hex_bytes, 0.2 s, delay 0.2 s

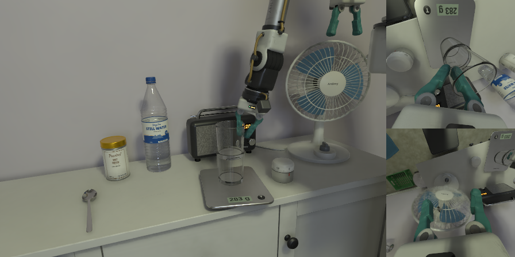R 411 -55 717, 0 100 0, -96 0 -28, 72. L 129 196 654, -27 96 7, -93 -28 23, 3. Camera 360, -1 26 96, 100 5 0

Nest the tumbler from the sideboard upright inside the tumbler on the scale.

8008008008008008000007FC802807800800800FFF
